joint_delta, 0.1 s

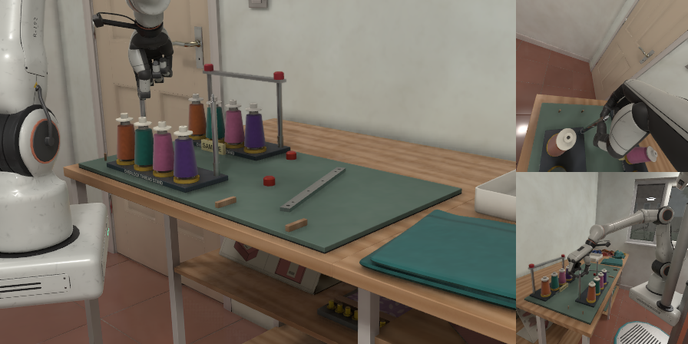R joints -60 9 105 19 44 -62, 273 554 167, -1 -1 -100, -2 100 -1, 0, tips 24 51 154, 26 81 156, 9 63 91, -14 59 81, -31 59 73. Torso joints 424. Base. Camera 281 -1173 466, 15 95 -28, 99 -17 -3

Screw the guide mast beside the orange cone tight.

R471473531406425727501t502504498i501496499m500501499r499501500l500500500
